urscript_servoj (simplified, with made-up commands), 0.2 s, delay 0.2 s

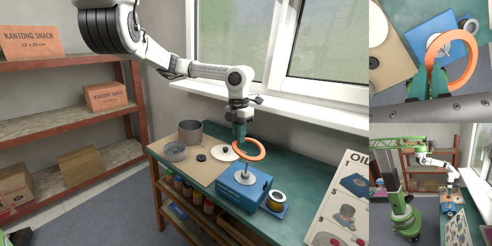R joints -32 71 100 113 -72 -80 114, 645 -212 219, -4 -15 -99, -29 -95 15, 11. Torso joints 524. Base. Camera 91 -445 562, 66 61 -43, 67 -74 -2
servoj([-0.5517, 1.2335, 1.7507, 1.9711, -1.2498, -1.4006, 1.9871])
rq_move(225)
set_torso([0.524])
set_base([0.000, 0.000, 0.0000])

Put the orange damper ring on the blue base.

servoj([-0.5450, 1.1679, 1.8163, 1.9067, -1.1699, -1.3466, 2.0055])
rq_move(231)
